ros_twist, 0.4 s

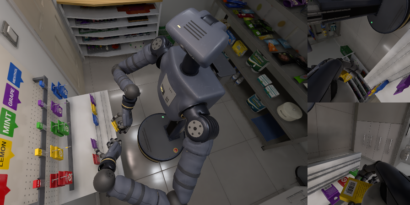R 394 34 211, 79 -1 -62, -31 85 -41, 47, tips 15 15 124, 24 77 125, 7 77 125, -10 42 56, -22 42 51. L 464 130 226, 47 -69 -55, 87 29 39, 75, tips 15 -2 125, 24 -92 125, 7 -92 126, -10 -40 66, -21 -39 60. Base. Camera 346 311 948, -23 -42 -88, -94 31 9

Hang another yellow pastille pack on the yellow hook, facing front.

right_twist: {linear: {x: 0.027, y: -0.116, z: 0.103}, angular: {x: -0.01, y: 0.11, z: 0.67}}
right_gripper: {position: 0.032}
right_thumb: {thumb_x: 0.000, thumb_y: 0.000, thumb_z: 0.000}
right_index: {index_x: 0.000, index_y: 0.000, index_z: 0.000}
right_middle: {middle_x: 0.000, middle_y: 0.000, middle_z: 0.000}
right_ring: {ring_x: 0.000, ring_y: 0.000, ring_z: 0.000}
right_little: {little_x: 0.000, little_y: 0.000, little_z: 0.000}
left_twist: {linear: {x: -0.055, y: -0.166, z: -0.002}, angular: {x: 0.10, y: -0.22, z: -0.57}}
left_gripper: {position: 0.076}
left_thumb: {thumb_x: 0.000, thumb_y: 0.000, thumb_z: 0.000}
left_index: {index_x: 0.000, index_y: 0.000, index_z: 0.000}
left_middle: {middle_x: 0.000, middle_y: 0.000, middle_z: 0.000}
left_ring: {ring_x: 0.000, ring_y: 0.000, ring_z: 0.000}
left_little: {little_x: 0.000, little_y: 0.000, little_z: 0.000}
cmd_vel: {linear: {x: 0.000, y: 0.000}, angular: {z: 0.000}}
